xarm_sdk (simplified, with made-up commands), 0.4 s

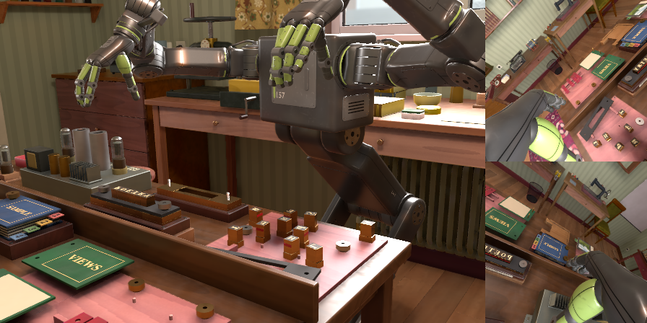R 562 -105 244, 0 0 -100, 100 0 0, 96, tips 15 -12 123, 21 106 124, 4 106 125, -13 107 122, -28 104 102. L 454 376 306, 0 0 -100, -100 0 0, 96, tips 15 12 123, 21 -106 124, 4 -106 125, -13 -107 122, -28 -104 102. Base. Camera 1027 923 375, -61 -75 -25, -77 64 -3
right.set_servo_cartesian([561.6, -104.6, 243.5, -179.9, 0.0, 90.0])
right.set_gripper_position(850)
right.move_thumb(14.9, -12.0, 123.1)
right.move_index(21.1, 105.6, 124.2)
right.move_middle(3.9, 106.3, 125.3)
right.move_ring(-12.6, 106.7, 121.6)
right.move_little(-28.2, 104.3, 102.2)
left.set_servo_cartesian([453.8, 375.7, 306.2, 179.9, -0.1, -90.0])
left.set_gripper_position(850)
left.move_thumb(15.1, 12.0, 123.1)
left.move_index(21.1, -105.7, 124.2)
left.move_middle(4.0, -106.2, 125.3)
left.move_ring(-12.5, -106.9, 121.5)
left.move_little(-28.1, -104.4, 102.2)
base.move(0.0, 0.0, 0.0)

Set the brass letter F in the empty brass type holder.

right.set_servo_cartesian([562.2, -104.8, 243.2, -179.9, 0.0, 90.0])
left.set_servo_cartesian([454.5, 375.4, 306.0, 179.9, -0.1, -90.0])
base.move(17.6, -28.6, 2.6)
